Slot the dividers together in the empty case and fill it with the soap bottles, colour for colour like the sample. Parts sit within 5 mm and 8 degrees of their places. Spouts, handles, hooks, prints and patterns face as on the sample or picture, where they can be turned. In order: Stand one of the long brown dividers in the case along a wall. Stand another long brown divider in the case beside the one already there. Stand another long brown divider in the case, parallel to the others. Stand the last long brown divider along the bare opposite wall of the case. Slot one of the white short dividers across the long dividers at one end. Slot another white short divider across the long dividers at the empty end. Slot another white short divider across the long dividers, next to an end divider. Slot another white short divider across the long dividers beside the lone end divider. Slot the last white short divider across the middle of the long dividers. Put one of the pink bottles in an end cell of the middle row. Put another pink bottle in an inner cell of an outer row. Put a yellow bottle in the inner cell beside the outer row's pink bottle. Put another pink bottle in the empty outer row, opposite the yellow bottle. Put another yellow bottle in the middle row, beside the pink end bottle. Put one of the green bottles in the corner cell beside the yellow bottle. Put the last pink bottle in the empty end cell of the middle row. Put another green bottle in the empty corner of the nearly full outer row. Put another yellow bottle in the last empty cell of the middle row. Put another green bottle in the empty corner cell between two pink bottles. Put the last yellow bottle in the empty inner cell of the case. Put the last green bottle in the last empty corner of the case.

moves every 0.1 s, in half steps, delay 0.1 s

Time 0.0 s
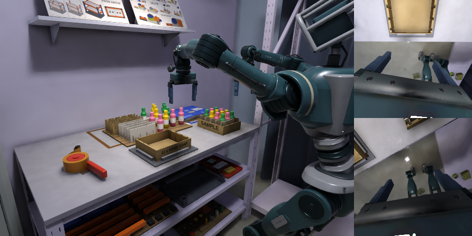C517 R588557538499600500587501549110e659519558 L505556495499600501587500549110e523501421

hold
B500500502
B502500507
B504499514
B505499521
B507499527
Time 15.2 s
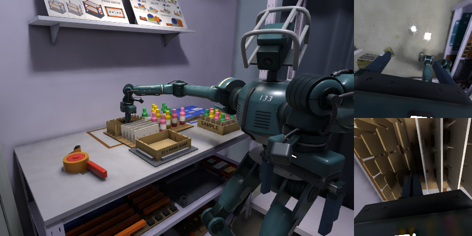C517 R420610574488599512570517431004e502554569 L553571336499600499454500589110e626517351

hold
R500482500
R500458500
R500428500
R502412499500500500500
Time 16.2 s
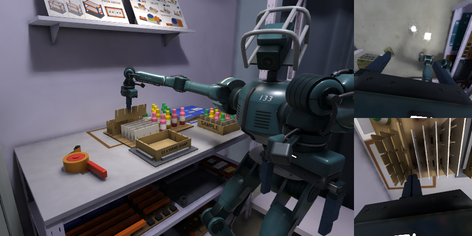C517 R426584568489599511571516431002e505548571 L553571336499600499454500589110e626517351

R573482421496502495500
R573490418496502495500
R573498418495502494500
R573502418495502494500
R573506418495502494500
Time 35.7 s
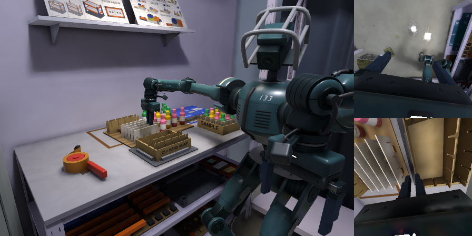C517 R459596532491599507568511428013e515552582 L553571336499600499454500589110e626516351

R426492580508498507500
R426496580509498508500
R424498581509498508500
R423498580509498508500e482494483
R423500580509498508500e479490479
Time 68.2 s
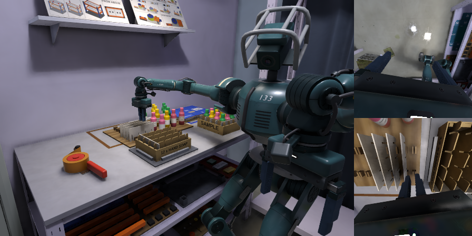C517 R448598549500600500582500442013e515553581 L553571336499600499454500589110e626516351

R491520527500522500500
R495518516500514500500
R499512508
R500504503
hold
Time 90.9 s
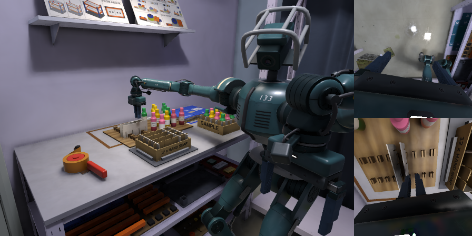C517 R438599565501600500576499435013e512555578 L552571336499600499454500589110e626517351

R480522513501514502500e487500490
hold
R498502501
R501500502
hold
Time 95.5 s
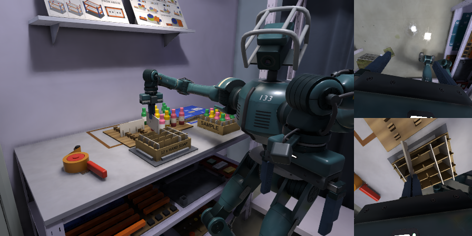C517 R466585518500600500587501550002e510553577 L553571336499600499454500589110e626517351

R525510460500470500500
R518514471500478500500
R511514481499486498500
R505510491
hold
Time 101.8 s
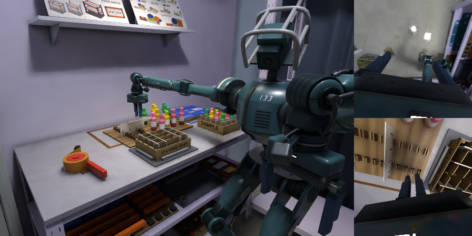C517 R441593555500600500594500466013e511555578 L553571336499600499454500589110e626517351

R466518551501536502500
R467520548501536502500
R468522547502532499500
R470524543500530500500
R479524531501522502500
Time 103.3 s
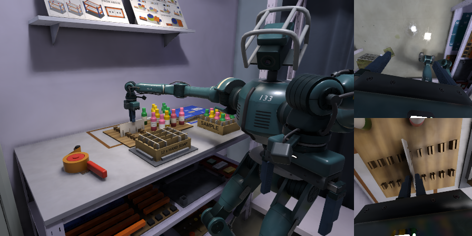C517 R428609574499600501570501428013e504557570 L553571336499600499454500589110e626517351

R500526500
R500514500
R501504502
hold
R500500500501500502487
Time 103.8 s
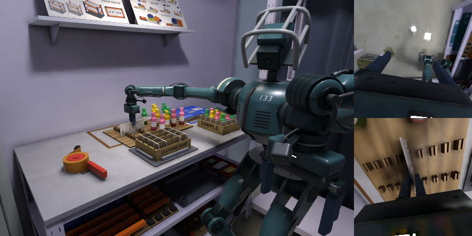C517 R428613574499600501570501428013e504558570 L553571336499600499454500589110e626517351

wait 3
R500500500
hold
hold
R500484500
R500464500
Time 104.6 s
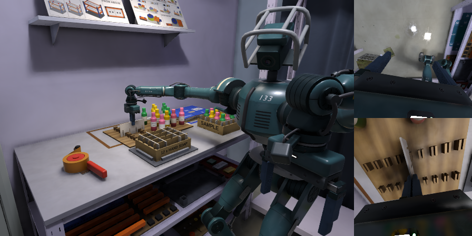C517 R428613574499600501570502428002e504558571 L553571336499600499454500589110e626517351

R503444498500498500500
R508434491500492500500
R520438480499482498500
R532450466499474498500
R539462459500468500500
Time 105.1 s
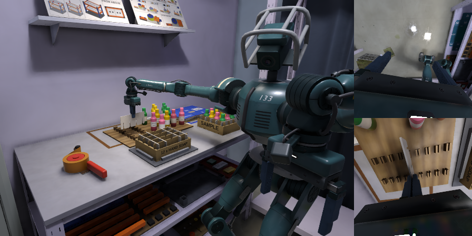C517 R430599572499600501575502434002e505555572 L553571336499600499454500589110e626517351

R541470455500466500500
R540476454499464498500
R540480454499464498500
R541484455499466498500
R543486454500466497500
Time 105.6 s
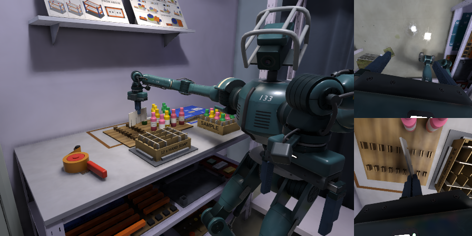C517 R441591560498600501592502461002e513554579 L552571336500600499454500589110e626517351

R540486454500464497500
R540488454499464498500
R541490455499464498500
R541492455500464500500
R540494454500466500500
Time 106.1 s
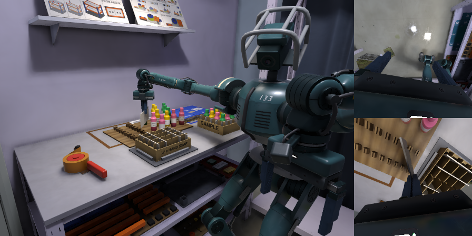C517 R453587547500600500600500494002e516553582 L553571336500600499454500589110e626517351

R540496454499466498500
R540496457499466498500
R541496455499464498500
R541498455502464499500
R540500454502464499500
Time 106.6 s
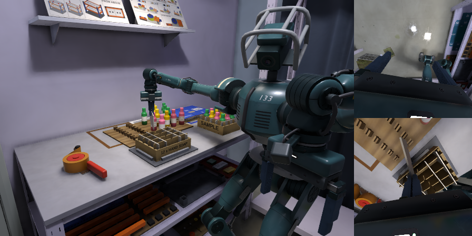C517 R464586534500600500596500527002e518553583 L553571336499600499454500589110e626517351

R539502455500466500500
R539504455499466498500
R538508458499468498500
R535510460500470500500
R525512470500478500500
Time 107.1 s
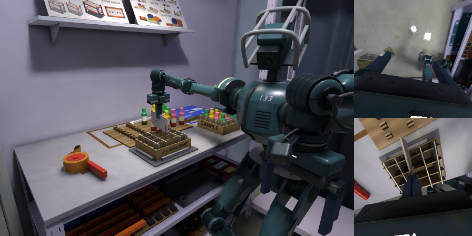C517 R476587522500600501582500557002e516553582 L553571336499600499454500589110e626517351

R517514482499486498500
R507510492
R502504499500498500500
hold
hold
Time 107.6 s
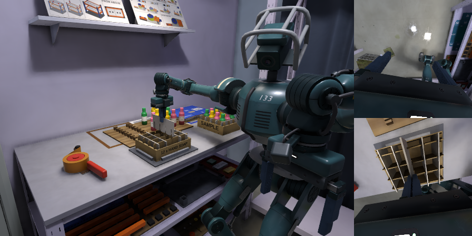C517 R480589518500600500574500567002e515554581 L553571336499600499454500589110e626517351

R499510498
R499518498499500498500
R499522498
R500522500
R500524500
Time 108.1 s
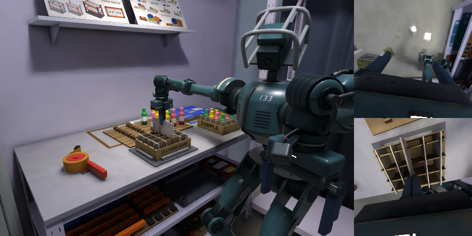C517 R480593517501600500574499567002e515554581 L553571336499600499454500589110e626517351

R500526500
R500530500
R500532500
R498532501
R498534501
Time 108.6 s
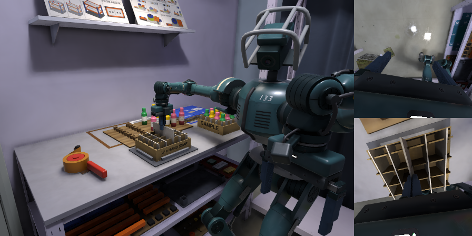C517 R480601517501600500574500567002e516555582 L553571336499600499454500589110e626517351

R498534501
R498532501
R498534501
R498534501
R498530501
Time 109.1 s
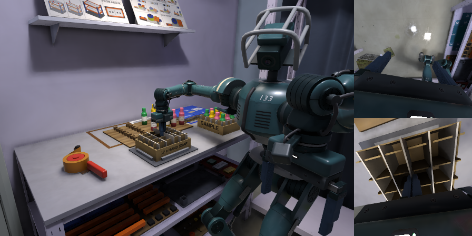C517 R480609517501600500574499567002e517556583 L553571336499600499454500589110e626517351

R498522501
R498514501
hold
hold
R498502501
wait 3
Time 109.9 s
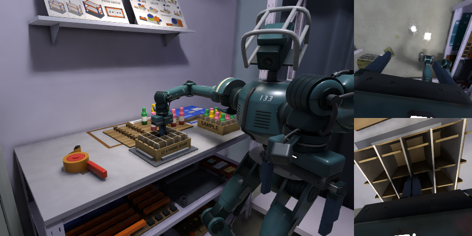C517 R480612517501600500574500567002e517556583 L553571336499600499454500589110e626517351

R500500500
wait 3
R500500500500500500511
hold
hold
R500500500
hold
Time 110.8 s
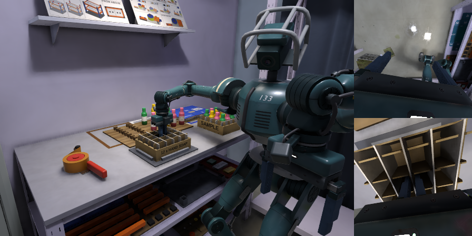C517 R480612517501600500574500567013e517556583 L553571336499600499454500589110e626517351

hold
R500486500
R498468501
R498444507
R498428517500500500529
R495428546
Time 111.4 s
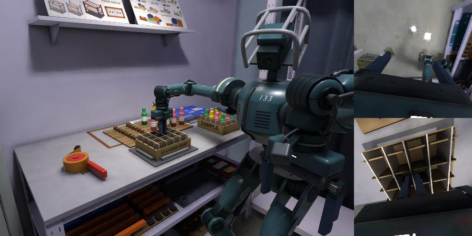C517 R479603518501600500574500567014e517556583 L552571336499600499454500589110e626517351

R494438578
R495454595
R494468600
R492478605
R492486607
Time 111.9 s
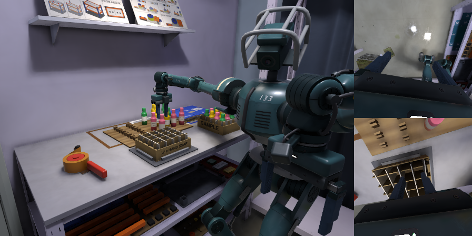C517 R477589541500600500574500567042e530551590 L553571336499600499454500589110e626517351

R490494609e553496520
R491498606501500502500
R491506600
R492512592
R494518568
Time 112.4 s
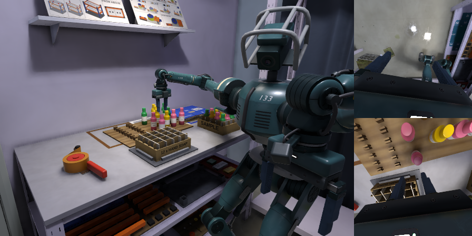C517 R475589571500600500574500567042e544549595 L553571336499600499454500589110e626517351

R497520538
R498514517
hold
hold
hold
hold
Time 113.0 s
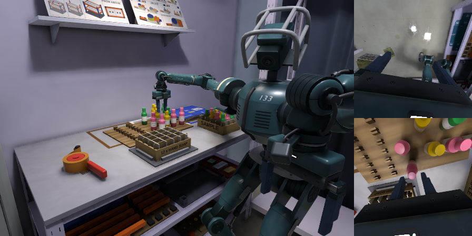C517 R474592578500600501574500567042e547548596 L553571336499600499454500589110e626517351

R499512498
R498528497
R498536497500500503500
R499536498
R499532498
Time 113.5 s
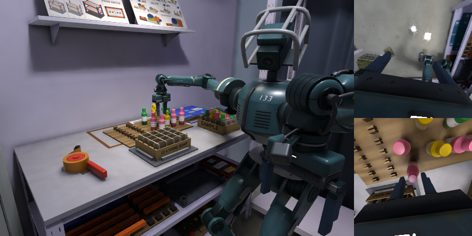C517 R474598578499600500574501567042e547547596 L552571336499600499454500589110e626517351

R499528498
R500516500
hold
hold
R500500500500500500480
hold
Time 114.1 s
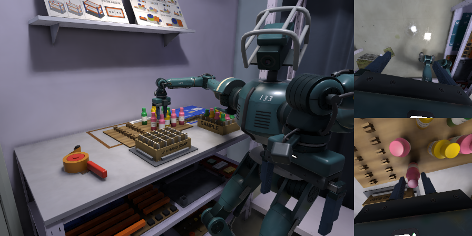C517 R474603578499600500574501567042e548547596 L553571336499600499454500589110e626517351

hold
hold
R500500500500500500495
hold
hold
R500480500e497506500
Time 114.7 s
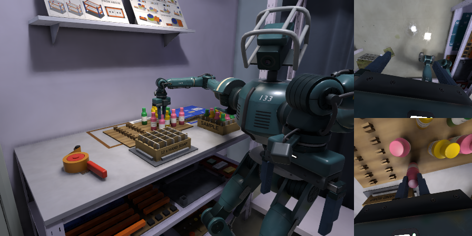C517 R474603578499600500574501567023e548547596 L553571336499600499454500589110e626517351

R500460500e494508499
R500440493
R498428481
R496430455
R494438426
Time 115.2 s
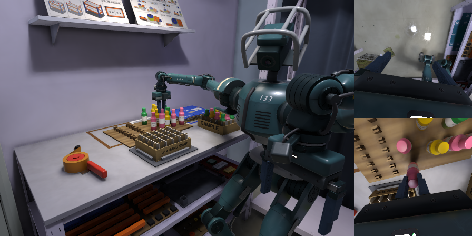C517 R473591576498600501574501567023e546548596 L553571336499600499454500589110e626517351

R491450406
R489462400500500497500
R489472397
R488478396
R488482393
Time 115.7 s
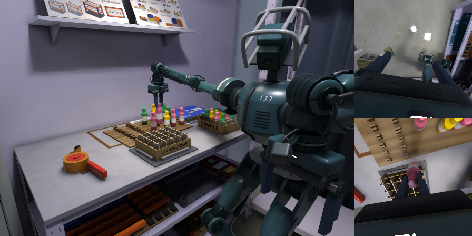C517 R471578551500600501574500567023e529551590 L552571336500600499454500589110e626517351

R488488393
R488492393
R488494396
R487502399499500498500
R489510407e453486445
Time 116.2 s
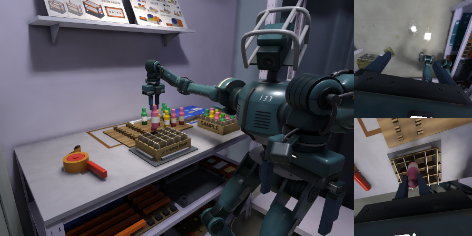C517 R468575521500600501574500567023e509552576 L553571336500600499454500589110e626517351

R493514432
R496514462
R498512484
R499506496
hold
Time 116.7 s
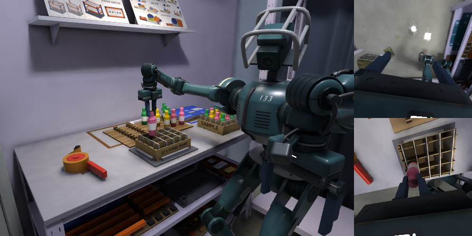C517 R466578506501600500574499567023e501551566 L552571336499600499454500589110e626517351

hold
R498508501
R498518501501500502500
R498524501
R498522501
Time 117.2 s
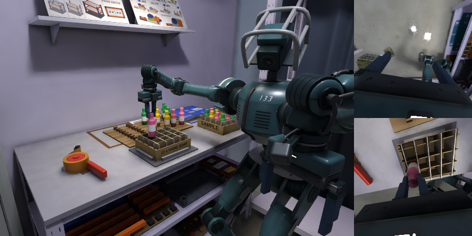C517 R466580506500600501574500567023e501552567 L552571336499600499454500589110e626517351

R499522498502500499500
R499526498
R500528500
R501530502
R500532500
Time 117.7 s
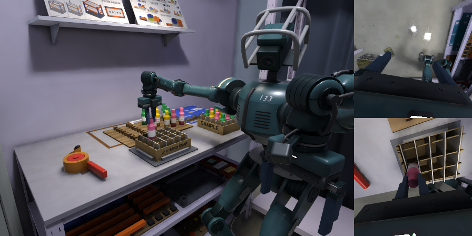C517 R466587506500600502574499567023e502554568 L552571336499600499454500589110e626517351

R500532500
R500532500
R500530500
R500532500
R500530500
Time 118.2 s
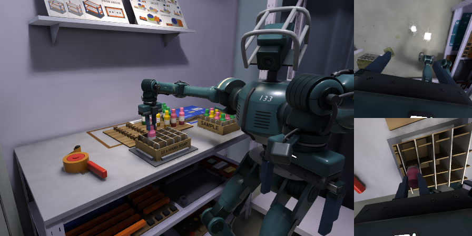C517 R466596506501600501574499567023e503556569 L553571336499600499454500589110e626517351

R500526500
R500520500
R500512500
hold
hold
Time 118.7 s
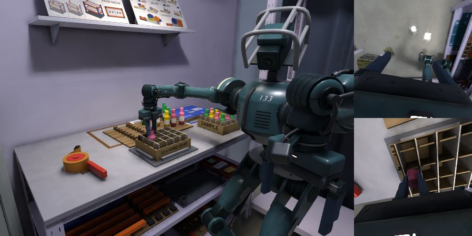C517 R466602506500600501574499567023e503557570 L553571336499600499454500589110e626517351

R500500500
hold
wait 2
R500502500500500500512
hold
hold
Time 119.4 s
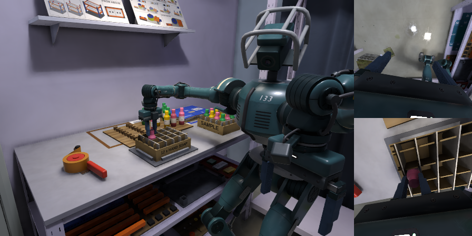C517 R466602506500600501574499567033e503558570 L553571336499600499454500589110e626517351

hold
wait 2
R500484500
R498468501
R499456506
R499450516500500500507
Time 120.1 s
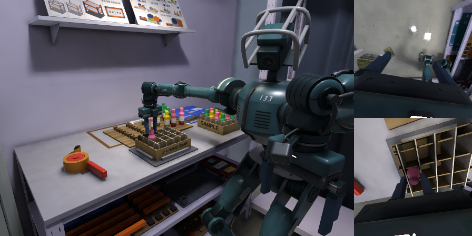C517 R466598506500600501574499567035e503557570 L553571336499600499454500589110e626517351

R497456545501500502500
R494466578502500503500
R493476596505500504500
R491482603505500504500
R492488607505500504500
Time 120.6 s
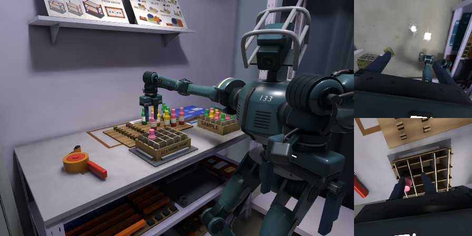C517 R464588524498600504574499567042e510554577 L553571336499600499454500589110e626517351

R492492607504500505500
R492496607505500506500
R492500607506500505500
R491502606505500504500
R491502606504500505500
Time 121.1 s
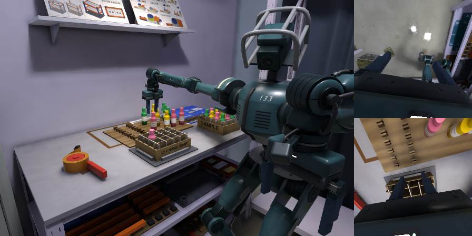C517 R462586554493599508574500567042e525552588 L553571336499600499454500589110e626517351

R492506607504500505500
R491510606505500504500e536502518
R491514600505500504500
R493516589504500505500
R494520565
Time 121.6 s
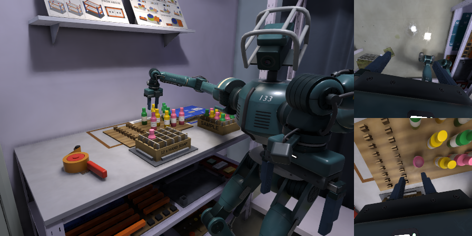C517 R459589583489599512574500567042e536552593 L552571336499600499454500589110e626517351

R497520538502500503500
R498512517
hold
hold
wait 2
R500514500
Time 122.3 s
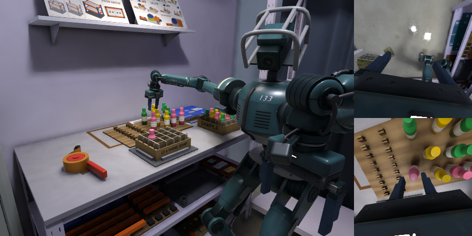C517 R458592590488598513574500568042e539551594 L553571336499600499454500589110e626517351

R500526500
R500534500501502502500
R500536500
R500532500
R500526500
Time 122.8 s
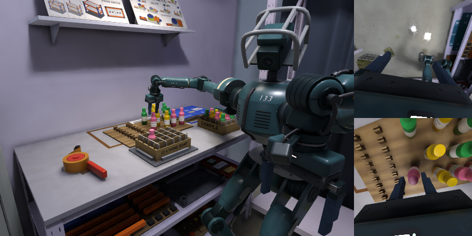C517 R459600590487598514574500567042e540551594 L553571336499600499454500589110e626517351

R500514500
hold
hold
R500500500500500500479
hold
hold
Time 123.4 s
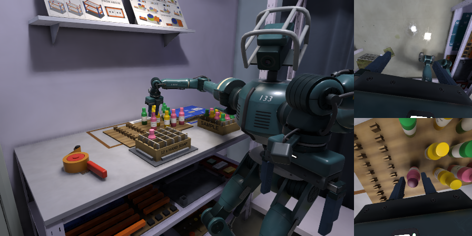C517 R459602590487598514574500567038e540551594 L553571336499600499454500589110e626517351

hold
hold
R500500500500500500495
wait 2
R500480500
R499460498
R502442493
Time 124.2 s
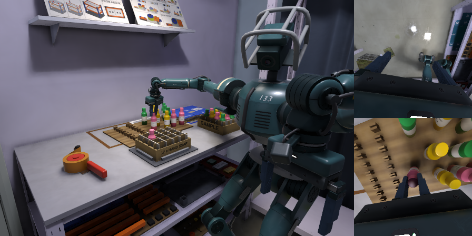C517 R459601590487598514574500567024e540551594 L552571336500600499454500589110e626517351

R508432484e494508499
R518432458
R529442432
R536454416502498499500
R538464408
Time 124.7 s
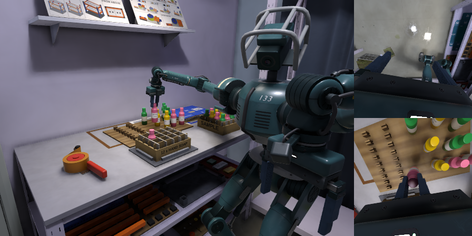C517 R462584581487598514574501567024e539551594 L552571336500600499454500589110e626517351

R539472404499500498500
R541478403
R540484401
R538488405500500497500
R526494435
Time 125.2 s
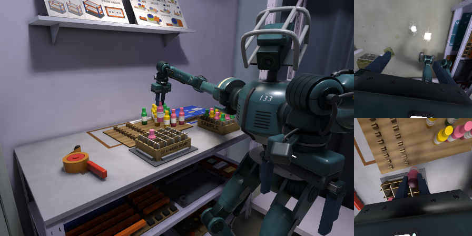C517 R473576555487598514574500567024e534551592 L553571336500600499454500589110e626517351

R513498467
R508500481
R507500482
R507498482
R506498485
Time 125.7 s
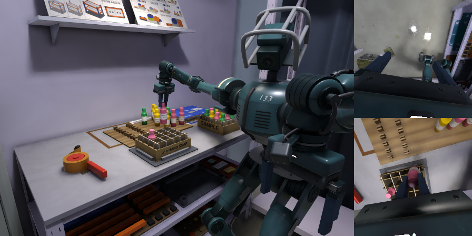C517 R478576544489598514574499567024e529551590 L552571336500600499454500589110e626517351

R506498485
R507498482
R507498482
R505498484
R506496485
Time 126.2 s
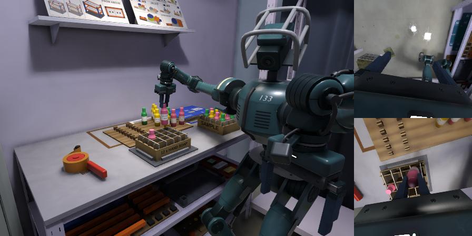C517 R480575540489598513574499567024e527551589 L552571336499600499454500589110e626517351

R508498484
R508500484
R507500487
R505498484e504466499 Le498500501
R505496481e506452498
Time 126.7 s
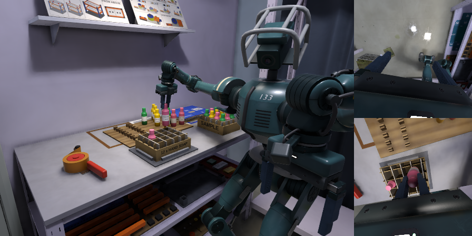C517 R482575536488598513574500567024e525550588 L552571336499600499454500589110e626516351

R506496475503498500500e504442495
R506490468e500432490
R507490460e497426487
R508492458e493436485
R508496464e495450486
